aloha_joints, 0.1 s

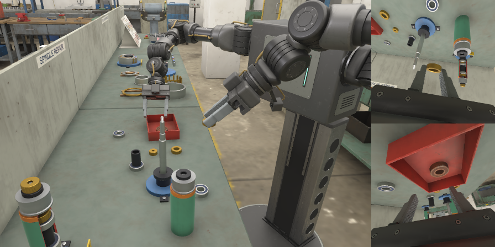R joints 92 82 -108 124 -34 6 72, 450 -333 897, 37 60 -71, -85 52 0, 70. L joints 118 38 -100 128 -55 -15 142, 534 112 1080, 55 -45 -70, 63 78 0, 30. Torso joints 680. Base. Camera 909 569 1353, -50 -75 -44, -84 55 2
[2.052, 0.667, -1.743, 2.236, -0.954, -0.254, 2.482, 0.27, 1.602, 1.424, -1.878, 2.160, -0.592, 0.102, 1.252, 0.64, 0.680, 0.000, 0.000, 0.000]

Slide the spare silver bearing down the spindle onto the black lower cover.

[2.054, 0.667, -1.743, 2.237, -0.955, -0.254, 2.484, 0.00, 1.573, 1.358, -1.862, 2.007, -0.567, 0.144, 1.246, 0.64, 0.680, 0.000, 0.000, 0.000]
